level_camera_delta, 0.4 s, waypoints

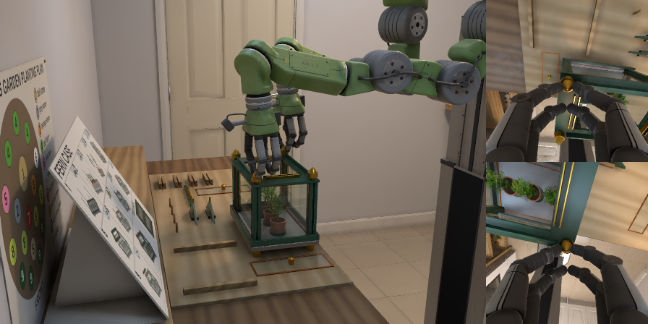R 131 324 1320, 7 100 4, -47 0 88, 12, tips 18 -15 145, 18 13 145, -18 8 143, -18 -8 144. L 46 324 1071, 7 100 3, -33 0 94, 12, tips 19 15 146, 18 -13 145, -18 -8 144, -18 8 144. Base. Camera 550, 0 27 96, 100 1 0

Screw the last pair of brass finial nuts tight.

R502503489500576499488t500508497i500488496m500494498r500506498 L499503489501577500488t499491497i500513496m500508497r500492497
